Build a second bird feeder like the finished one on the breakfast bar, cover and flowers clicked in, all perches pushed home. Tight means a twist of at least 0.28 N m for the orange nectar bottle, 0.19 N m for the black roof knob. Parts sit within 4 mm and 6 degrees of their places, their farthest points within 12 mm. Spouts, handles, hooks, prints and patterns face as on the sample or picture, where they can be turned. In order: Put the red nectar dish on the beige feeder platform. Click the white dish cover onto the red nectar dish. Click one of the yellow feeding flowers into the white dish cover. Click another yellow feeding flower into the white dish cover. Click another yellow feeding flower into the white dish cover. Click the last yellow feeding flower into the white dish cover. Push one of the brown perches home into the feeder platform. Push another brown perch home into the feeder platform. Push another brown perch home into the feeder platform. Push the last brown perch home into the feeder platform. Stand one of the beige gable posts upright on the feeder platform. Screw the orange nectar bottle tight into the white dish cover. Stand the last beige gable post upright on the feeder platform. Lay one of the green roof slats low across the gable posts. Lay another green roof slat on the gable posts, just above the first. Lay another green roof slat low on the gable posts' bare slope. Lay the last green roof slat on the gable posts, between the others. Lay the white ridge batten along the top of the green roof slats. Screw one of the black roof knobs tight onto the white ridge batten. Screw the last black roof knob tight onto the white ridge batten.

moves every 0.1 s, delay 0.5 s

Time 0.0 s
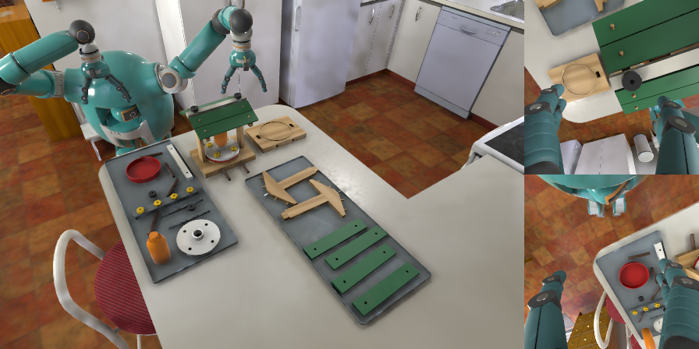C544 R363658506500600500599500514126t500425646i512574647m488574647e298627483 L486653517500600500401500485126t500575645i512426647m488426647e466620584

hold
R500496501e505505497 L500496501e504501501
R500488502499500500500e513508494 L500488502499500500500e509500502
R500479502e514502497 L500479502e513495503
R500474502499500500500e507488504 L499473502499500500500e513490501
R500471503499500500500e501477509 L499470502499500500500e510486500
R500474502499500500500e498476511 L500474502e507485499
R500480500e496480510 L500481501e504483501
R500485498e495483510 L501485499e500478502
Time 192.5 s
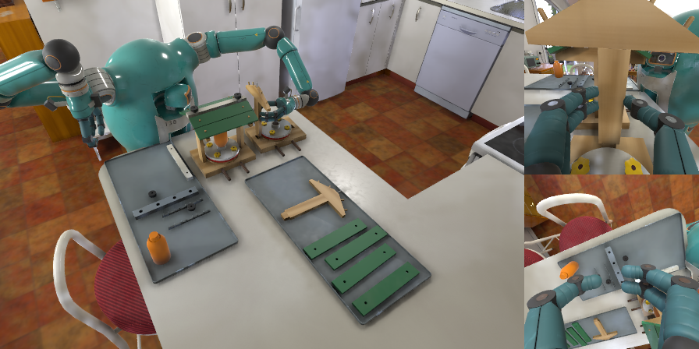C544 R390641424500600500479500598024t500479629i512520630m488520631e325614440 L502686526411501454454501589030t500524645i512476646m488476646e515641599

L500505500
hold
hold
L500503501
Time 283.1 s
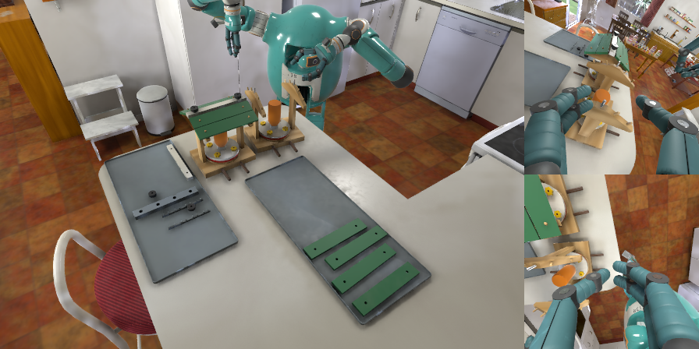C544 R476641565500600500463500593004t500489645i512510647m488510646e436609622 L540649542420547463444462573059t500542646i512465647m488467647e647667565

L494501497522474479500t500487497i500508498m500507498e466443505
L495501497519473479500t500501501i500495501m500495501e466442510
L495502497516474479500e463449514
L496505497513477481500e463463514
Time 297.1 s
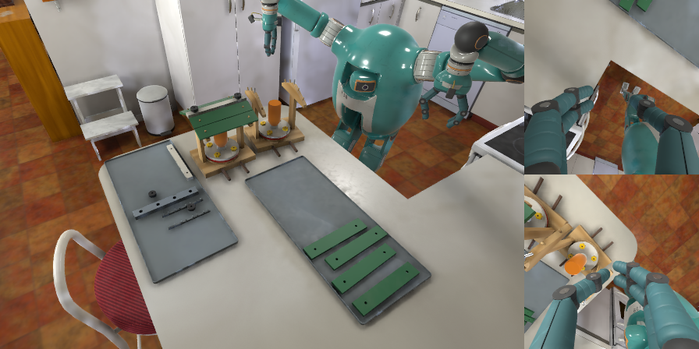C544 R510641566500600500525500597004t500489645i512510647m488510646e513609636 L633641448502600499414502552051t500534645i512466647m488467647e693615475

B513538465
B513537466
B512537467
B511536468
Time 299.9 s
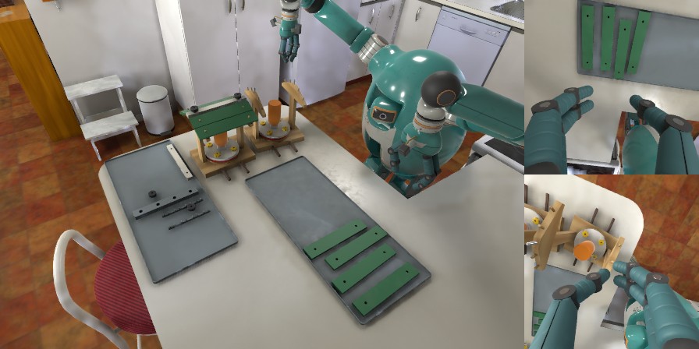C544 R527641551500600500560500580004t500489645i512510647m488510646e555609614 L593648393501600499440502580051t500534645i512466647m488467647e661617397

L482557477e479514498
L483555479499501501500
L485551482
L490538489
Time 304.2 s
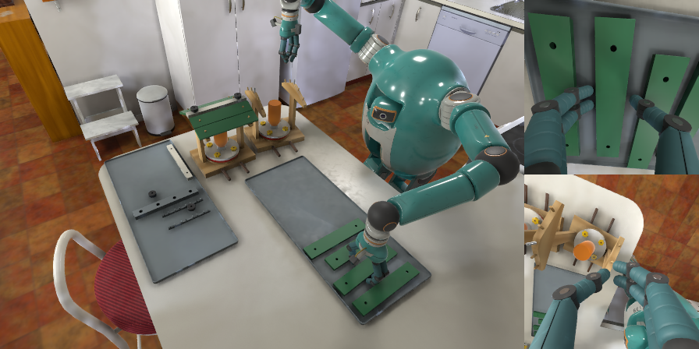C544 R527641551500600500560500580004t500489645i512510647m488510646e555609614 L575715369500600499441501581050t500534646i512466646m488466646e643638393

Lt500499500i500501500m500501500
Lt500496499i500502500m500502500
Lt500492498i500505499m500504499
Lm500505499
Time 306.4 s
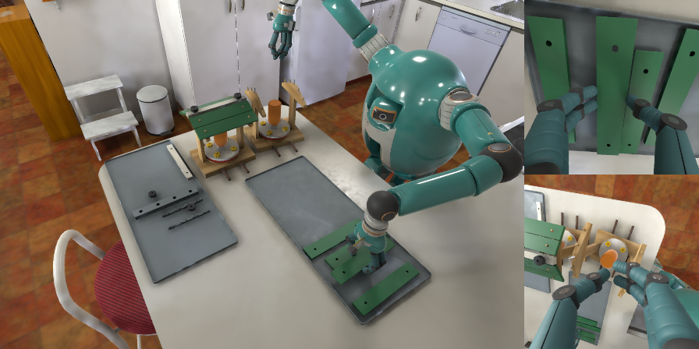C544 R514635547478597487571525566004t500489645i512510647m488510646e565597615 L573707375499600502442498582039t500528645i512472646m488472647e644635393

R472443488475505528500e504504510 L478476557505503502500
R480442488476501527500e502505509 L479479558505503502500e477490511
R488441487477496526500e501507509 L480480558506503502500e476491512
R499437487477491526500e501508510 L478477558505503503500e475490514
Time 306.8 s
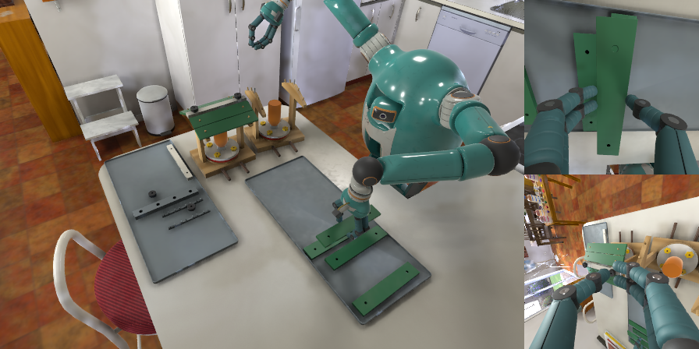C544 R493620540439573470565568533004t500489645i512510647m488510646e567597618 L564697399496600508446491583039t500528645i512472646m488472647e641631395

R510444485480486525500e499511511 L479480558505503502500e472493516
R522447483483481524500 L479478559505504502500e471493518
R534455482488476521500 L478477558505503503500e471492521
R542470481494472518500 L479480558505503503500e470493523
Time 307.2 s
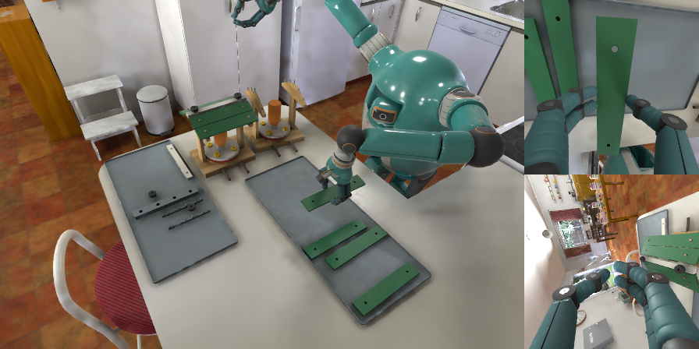C544 R481595535416531455534594501004t500489645i512510647m488510646e568599621 L555688424494599515450484585039t500528645i512472646m488472647e632627398

R543481483498474514500 L482480549505503503500e476492521
R530496490501482508500 L488489533
R522502494503488504500e521480501 L492491522502501501500
R519505496504490503500e515486501 L493492518502501502500
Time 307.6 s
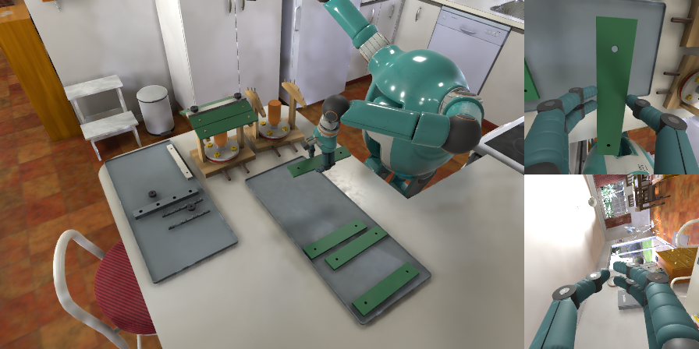C544 R488570528426487434502597478004t500489645i512510647m488510646e568602626 L546678449491597522455476586039t500528645i512472646m488472647e621623405

R517507496505490502500e510491500 L493494519502501502500
R516507496505490502500e506495500 L493494519502501501500
R520512496507489501500e504499502 L491492524502501501500
R528521498512485500500e504502506 L487486534503501502500
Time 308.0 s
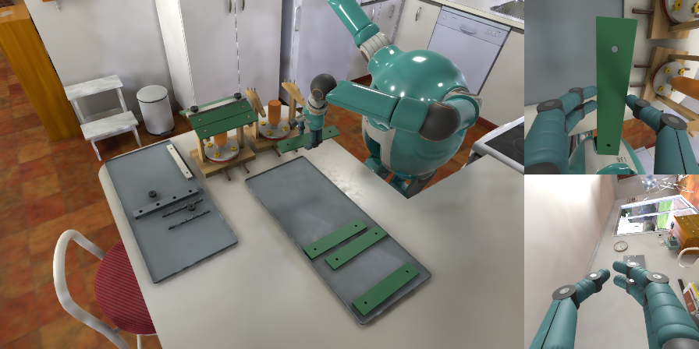C544 R504563522453475415493597475004t500489645i512510647m488510646e573600628 L539671468490596528458471586039t500528645i512472646m488472647e610621414

R533532500517483499500e502505507 L484484544504502502500
R531543506522483497500e501508508 L482481551504503503500
R527552513526486495500e499510508 L480483554504503503500
R521556520530490494500e499511509 L482488549504502502500
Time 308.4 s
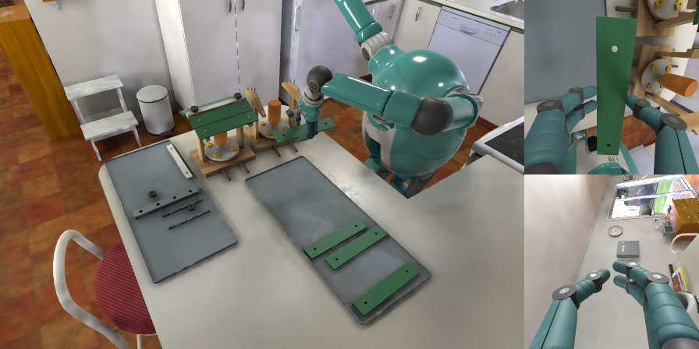C544 R512566520467480408493598481004t500489645i512510647m488510646e578595629 L536668476488595530460467586039t500528645i512472646m488472647e606620418

R517555526530494493500e498511508 L486495540503501502500
R511556532531498491500e497513508 L491504525502501502500
R507553536531501491500e495513506 L495507512
R503548541531504491500e495513506 L498505503
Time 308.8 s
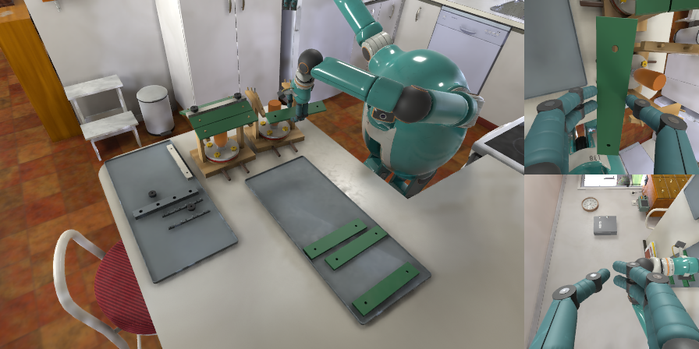C544 R526582521490507401498600507004t500489645i512510647m488510646e580598632 L529661495486592536465462585039t500528645i512472646m488472647e598617429

R501546546531507492500e495512505
R499541550531510492500e496512505 L500501500
R498537554531513492500e497510504
R497531557531516493500
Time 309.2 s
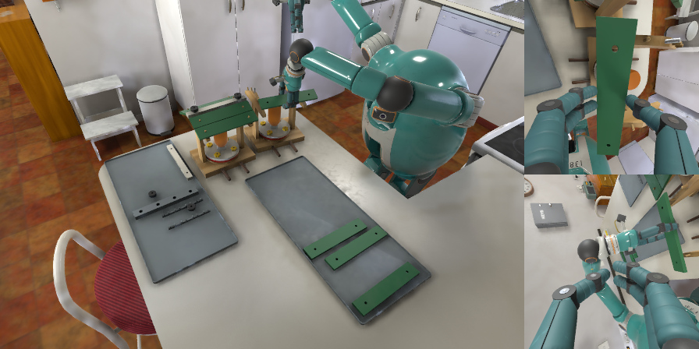C544 R533607533500549413507587549004t500489645i512510647m488510646e579603636 L524660510485591539467458585039t500528645i512472646m488472647e591618442

R498526559530517494500
R499522559529518495500
R499519557528519496500
R499514543522515497500
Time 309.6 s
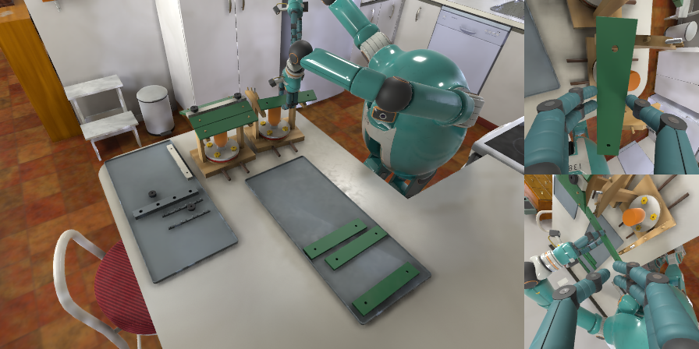C544 R533627554500582443525555579004t500489645i512510647m488510646e577609639 L523661511484590540467457584039t500528645i512472646m488472647e591618443

R499509526514509498500
R500505512
R500502504502501499500
R500500500
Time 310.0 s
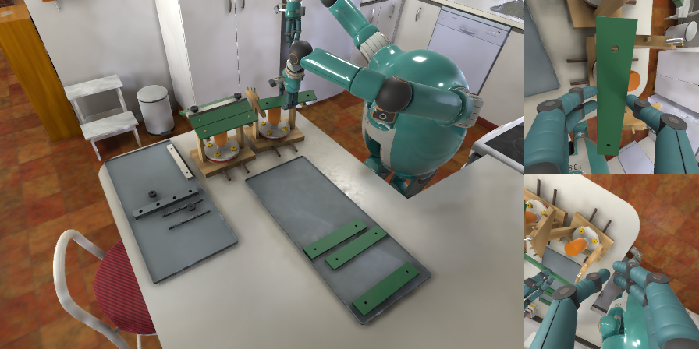C544 R532638581498598482551516585004t500489645i512510647m488510646e578612641 L523661511484590540467457584039t500528645i512472646m488472647e591618443

hold
hold
hold
L499500500500500499500
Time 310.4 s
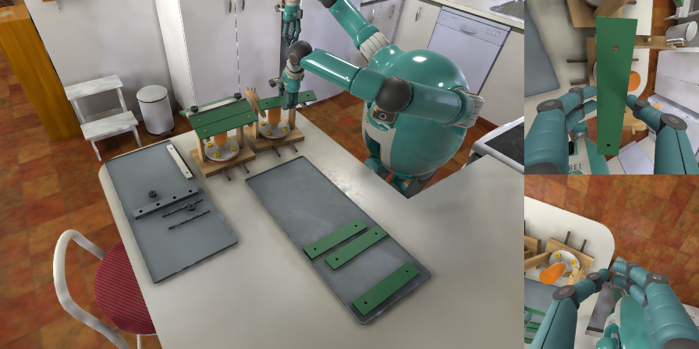C544 R532642591500600500561501579004t500489645i512510647m488510646e578613642 L523661511484590540467457584039t500528645i512472646m488472647e591618443

L498500499
L496500499500499499500t500493498i500507498m500507498
L494500499500499498500
L494500499500499497500
L494501499500499497500
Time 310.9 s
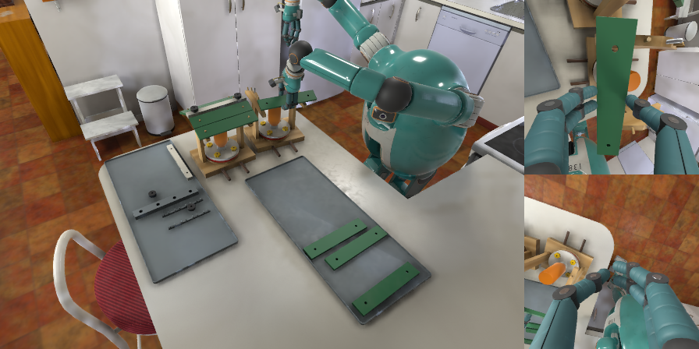C544 R532642591500600500561500579004t500489645i512510647m488510646e578613642 L523661511484590540467457584039t500528645i512472646m488472647e591618443

L496501499500500497500
L497501499501501497500
hold
hold
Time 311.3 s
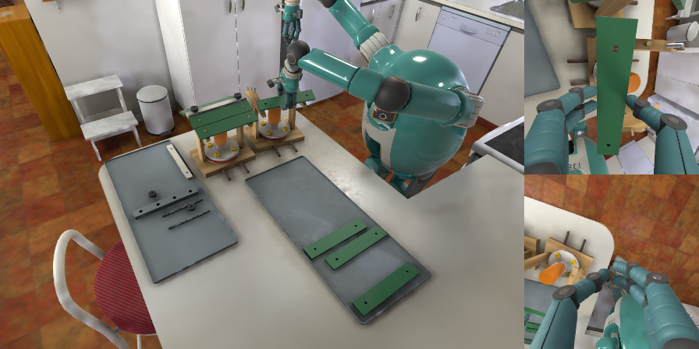C544 R532641591500600500561500579004t500489645i512510647m488510646e578613642 L522661510486591540466458584038t500528645i512473646m488473646e590619445

hold
hold
L499501500501500500500
L499503500
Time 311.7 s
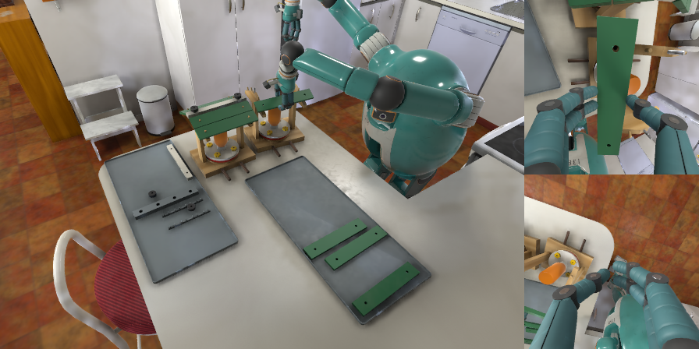C544 R532641591500600500561500579004t500489645i512510647m488510646e578613642 L520662510490591540464459584038t500529645i512473646m488473646e588620448

L499504500501500500500
L500503501
L500502501
hold
hold
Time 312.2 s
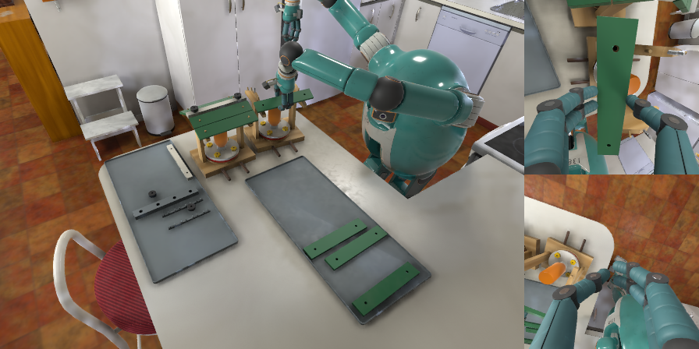C544 R532641591500600500561500579004t500489645i512510647m488510646e578613642 L520662510491591541464459584038t500529645i512473646m488473646e588621448

hold
L500501501500499502500
L501502501500499503500
L501502501500498504500
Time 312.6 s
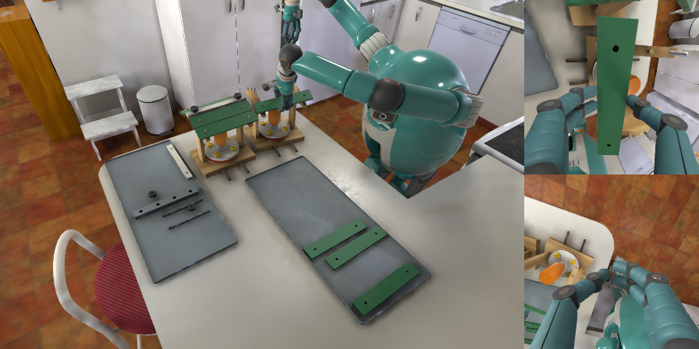C544 R532641591500600500561500579004t500489645i512510647m488510646e578613642 L519663510491590542464458583038t500529645i512473646m488473646e588622448

L501502501499498503500
hold
hold
hold
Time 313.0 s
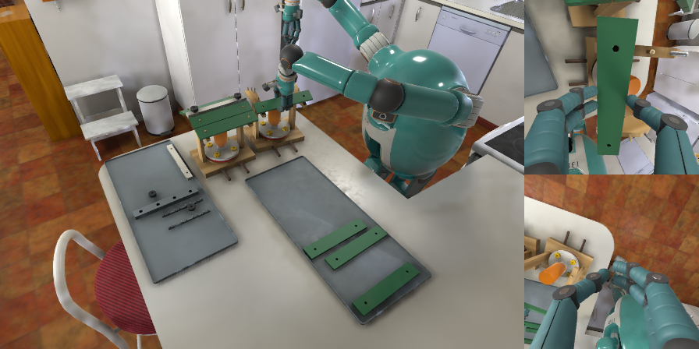C544 R532642591500600500561500579004t500489645i512510647m488510646e578613642 L519663511489590542464457583038t500529645i512473646m488473646e588622447

L500499501
L501499501
L501500501500499500500
hold
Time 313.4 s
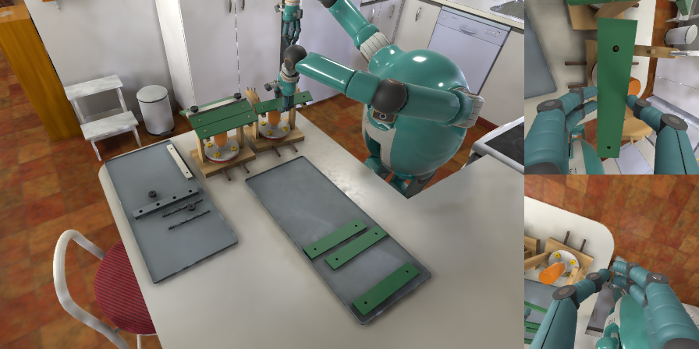C544 R532641591500600500561500579004t500489645i512510647m488510646e578613642 L520664511485590540464457583038t500529645i512473646m488473646e589621445

L500500500500500501500
hold
L500501500500500501500
hold
hold
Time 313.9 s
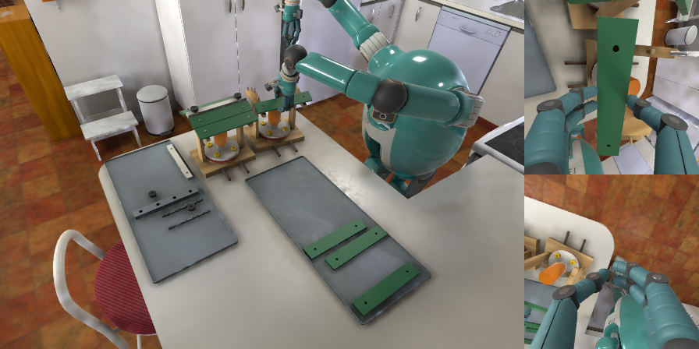C544 R532642591500600500561500579004t500489645i512510647m488510646e578613642 L520664511485590540463457582038t500529645i512473646m488473646e589621445

hold
L500500501t500496500i500503500m500503500
L500501501t500501500i500501500m500501500
L499503501t500501500i500498500m500498500
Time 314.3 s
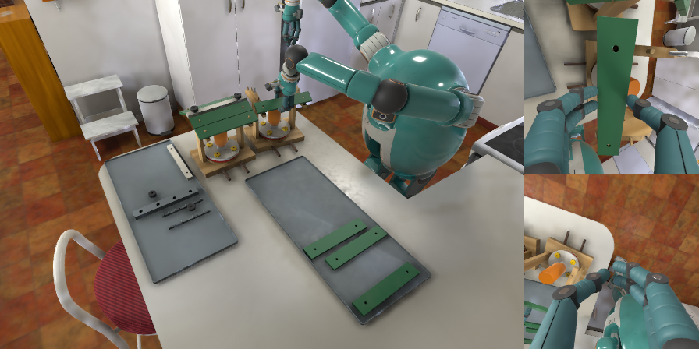C544 R532641591500600500561500579004t500489645i512510647m488510646e578613642 L520664511484590540464457583038t500529645i512473646m488473646e589621445

L499504502t500503500i500497500m500497500
L499503501500500499500t500503500i500496500m500496500
L499502501t500504500i500496500m500496500
hold
Li500498500m500498500
Li500498500
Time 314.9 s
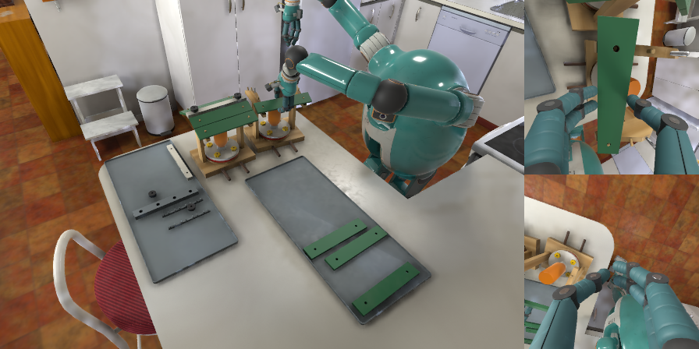C544 R532641591500600500561500579004t500489645i512510647m488510646e578613642 L520665512484590540464457583041t500531646i512472646m488472646e589621445

L501499499m500499500
L502495497
L503491493
L507491481499500500500
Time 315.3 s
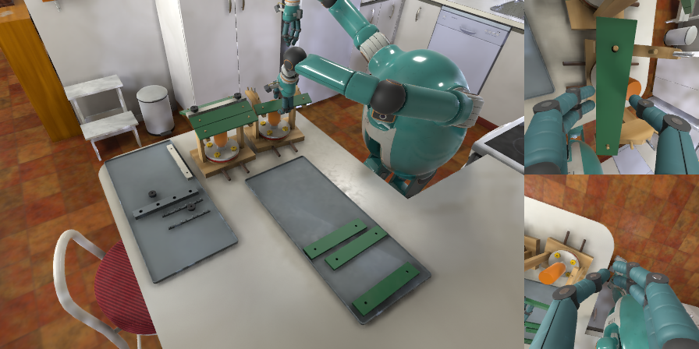C544 R532642591500600500561500579004t500489645i512510647m488510646e578613642 L519666512484590540464457583049t500534646i512468646m488468646e588622445

L513494468498500499500
L517502455497499498500
L520510447496499497500
L522515443495499497500
L523516442495498497500
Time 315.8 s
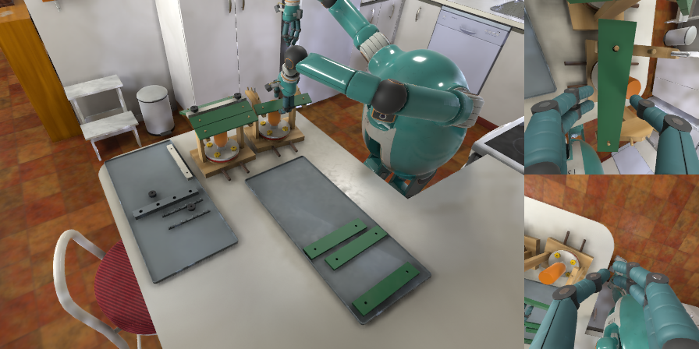C544 R532642591500600500561500579004t500489645i512510647m488510646e578613642 L520664511484590540464457583050t500534646i512467646m488467646e589621444

L523516442496498498500e529502465
L522517442496499498500
L522516442495499497500
L523518442495499497500
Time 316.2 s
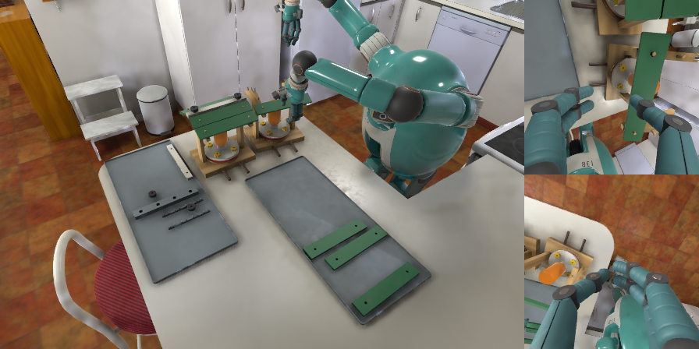C544 R532642591500600500561500579004t500489645i512510647m488510646e578613642 L527665493486592536462461584050t500534646i512467646m488467646e596620431

R500500500 L522516442495499498500
L522516442495499497500
L522516443495498497500e529504482
L522516443495498498500e529503484
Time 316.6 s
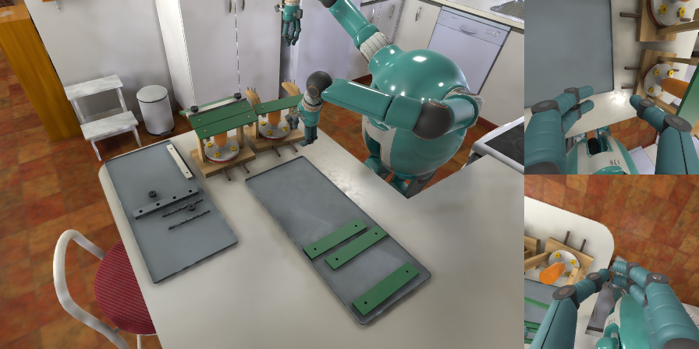C544 R532641591500600500561500579004t500489645i512510647m488510646e578613642 L537671468487595530459467585050t500534646i512467646m488467646e609621415

L522516442495499498500e528504486
L522515442495499498500e525506488
L523517442495498498500e522505490
L522516443495498498500
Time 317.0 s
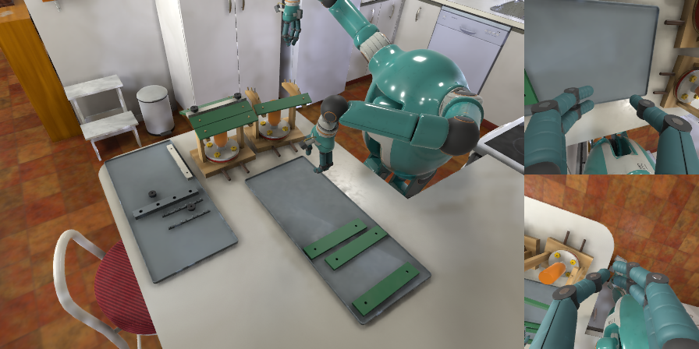C544 R532641591500600500561500579004t500489645i512510647m488510646e578613642 L546679443491597523456475587050t500534646i512467646m488467646e622625404

L522516443495499498500
L522517442495499498500
L522517442495498498500
L523516442495498498500
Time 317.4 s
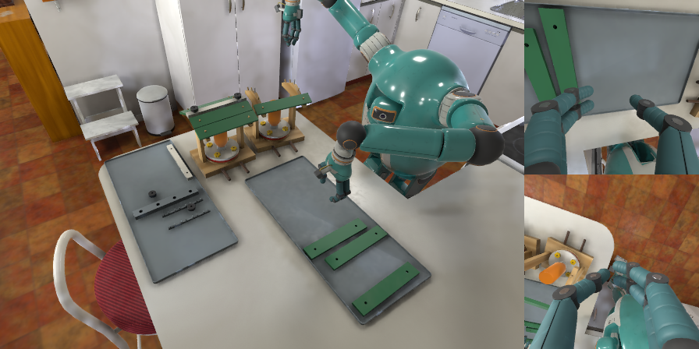C544 R532641591500600500561500579004t500489645i512510647m488510646e578613642 L556686418493598516454482587050t500534646i512467646m488467646e634627398

L522516442495499498500
L521516444495499498500
L520518448495498498500e499507499
L518518456496499499500
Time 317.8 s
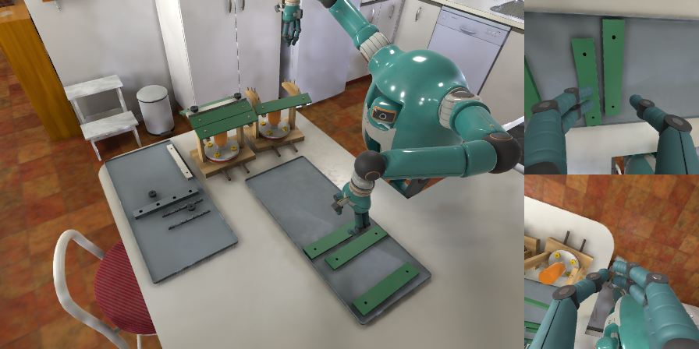C544 R532641591500600500561500579004t500489645i512510647m488510646e578613642 L566693393496599510451490587050t500534646i512467646m488467646e642630395

L511514471497499499500
L505511486
L501506495
hold
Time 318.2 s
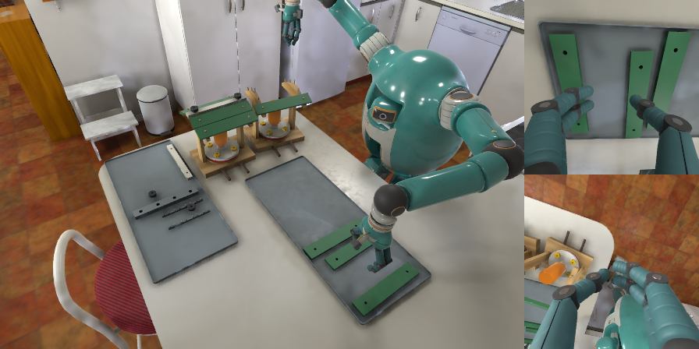C544 R532641591500600500561500579004t500489645i512510647m488510646e578613642 L575700368499600503449497586050t500534646i512467646m488467646e645634393

hold
hold
hold
L502502503501500501500
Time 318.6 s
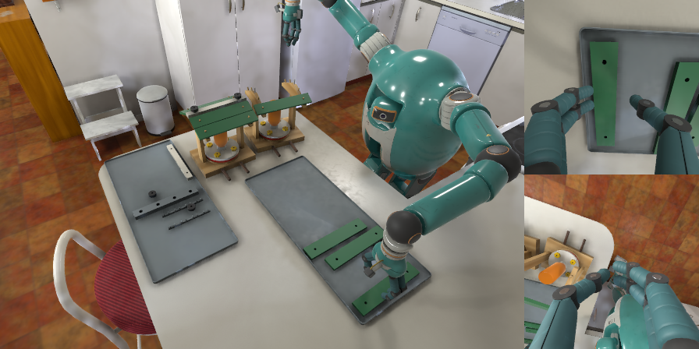C544 R532642591500600500561500579004t500489645i512510647m488510646e578613642 L581706354500600499448501585050t500534646i512467646m488467646e644637393

L504505506502499502500
L506509509503498502500
L506512510504497502500
L504511507
L501507505502499501500
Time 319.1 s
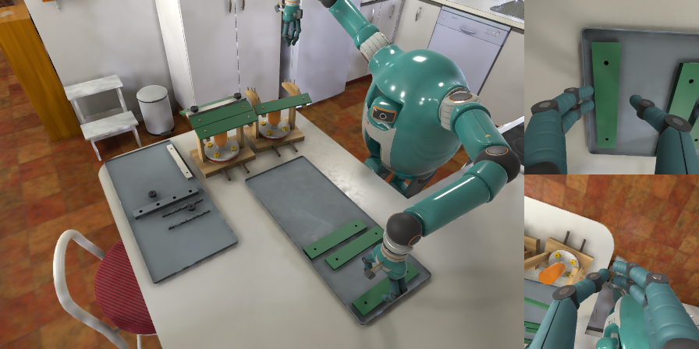C544 R532641591500600500561500579004t500489645i512510647m488510646e578613642 L581707354500600499448501585050t500534646i512467646m488467646e644637393

L498504505
L496502506
L495502508
L494501509
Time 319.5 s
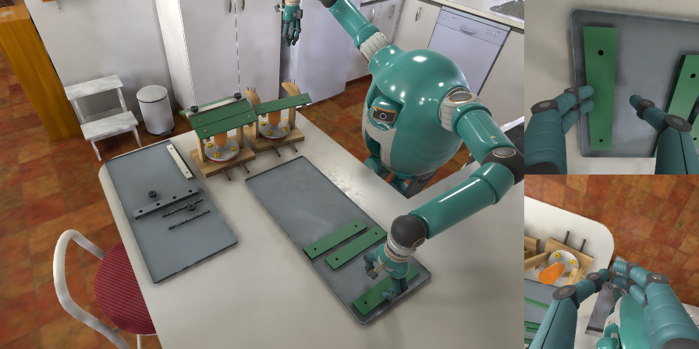C544 R532641591500600500561500579004t500489645i512510647m488510646e578613642 L583711358497600503445496583050t500534646i512467646m488467646e648638392

L496500506500500500500
L498498502499500499500
L503496496498500498500m500501501
L505496492496500498500
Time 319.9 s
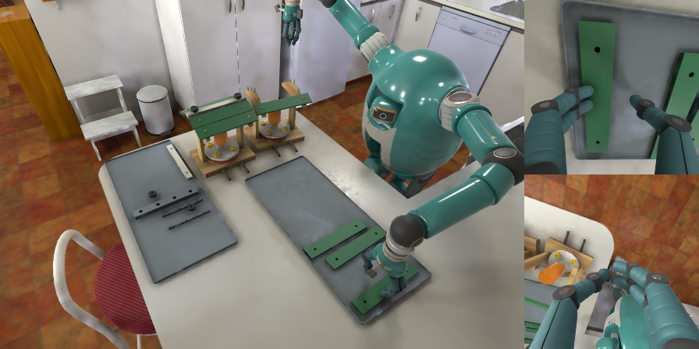C544 R532641591500600500561500579004t500489645i512510647m488510646e578613642 L582712360497600504445495583051t500534646i512467646m488465646e648638392

L506497491496500498500
L504499493
L502499496499500499500
hold
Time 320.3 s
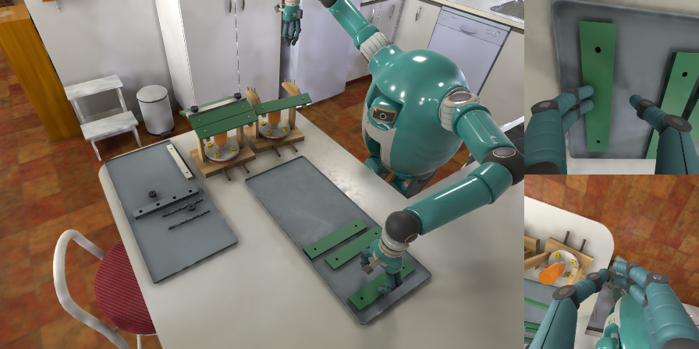C544 R532642591500600500561500579004t500489645i512510647m488510646e578613642 L581711362498600503445496583051t500534646i512467646m488466646e648638392

hold
hold
L500503500
L501506499
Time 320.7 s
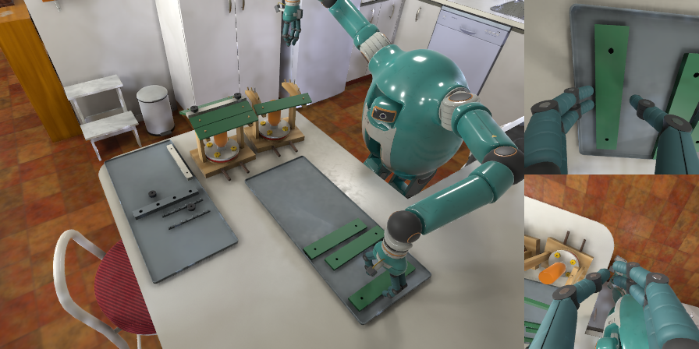C544 R532641591500600500561500579004t500489645i512510647m488510646e578613642 L584711358500600499445501583051t500534646i512467646m488467647e648637392

L501509498
L501511499
L501510500
L501506500
L500504500m500500499
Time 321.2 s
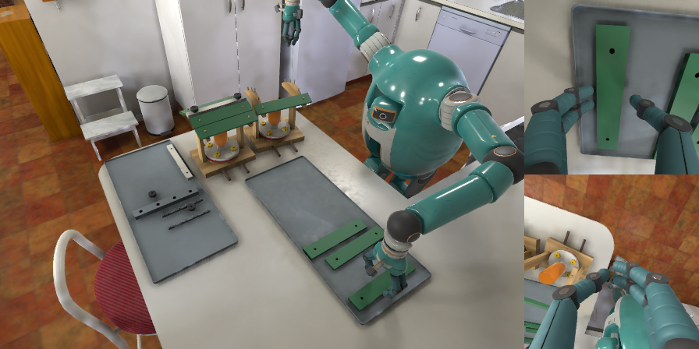C544 R532641591500600500561500579004t500489645i512510647m488510646e578613642 L583711358501600499445501583051t500534646i512467646m488467647e648637392

hold
hold
hold
L501503499501500500500
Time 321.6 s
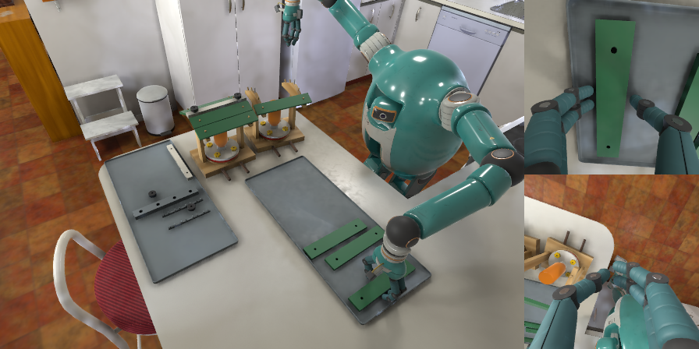C544 R532641591500600500561500579004t500489645i512510647m488510646e578613642 L584714358500600499445501583050t500534645i512467646m488467647e648638392

hold
L500503499501500500500t500502501
Li500499501m500499501
hold
hold
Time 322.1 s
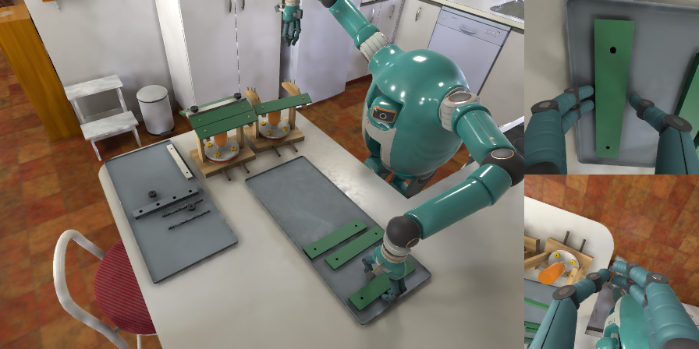C544 R532642591500600500561500579004t500489645i512510647m488510646e578613642 L584715358500600499445501583050t500534645i512467646m488467646e648639392

Lt500495500i500504501m500504501
L500503500499500500500
Lt500494499i500505500m500505500
Lt500494500i500506500m500505500
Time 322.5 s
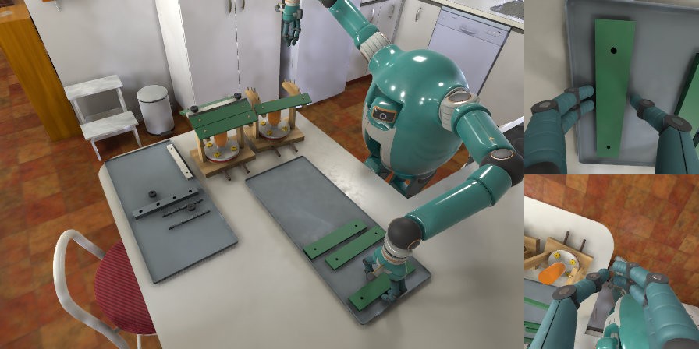C544 R532642591500600500561500579004t500489645i512510647m488510646e578613642 L584715358500600500445499583050t500535646i512467646m488467646e648639392

Lt500494500i500506500m500505500
Lm500505500
Lt500497499i500502499m500501499
Lt500494498i500504498m500503499
L501503500t500492497i500506498m500505498
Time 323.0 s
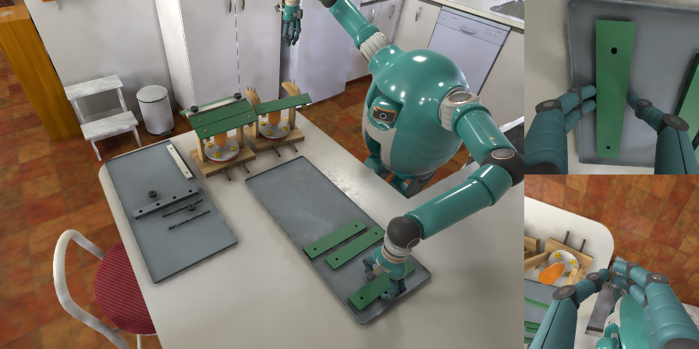C544 R532642591500600500561500579004t500489645i512510647m488510646e578613642 L584714358500600499445500583043t500531646i512471647m488470647e648639392

L500497501t500492498
L499490504i500506499m500506499
L494480514501501501500
L489474526502501501500
L484474539503501501500e501485503
L479477549503501501500
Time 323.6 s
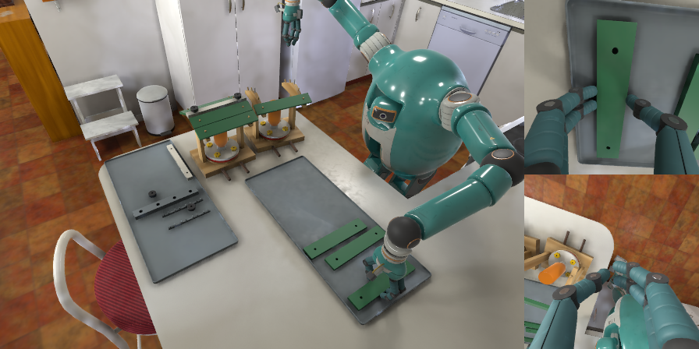C544 R532642591500600500561500579004t500489645i512510647m488510646e578613642 L584715358499600500445500583039t500528645i512472646m488472646e648639392

L477480554504502501500
L476480557505502502500
L476480557505502502500
L476480557505502502500
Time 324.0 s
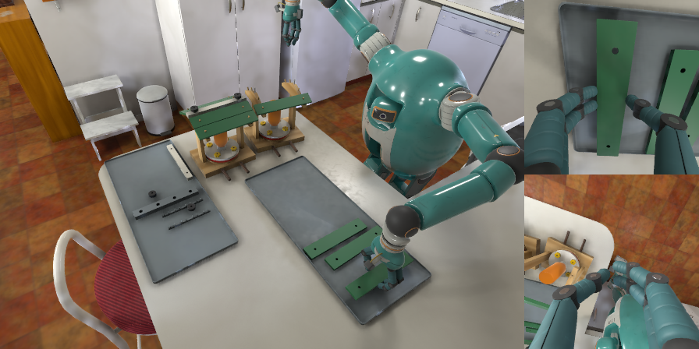C544 R532641591500600500561500579004t500489645i512510647m488510646e578613642 L581707364499600501445499584039t500528645i512472646m488472646e649636392

L476480557505502502500e480490507
L477480557504502502500
L477480556504502502500
L476480557505502502500
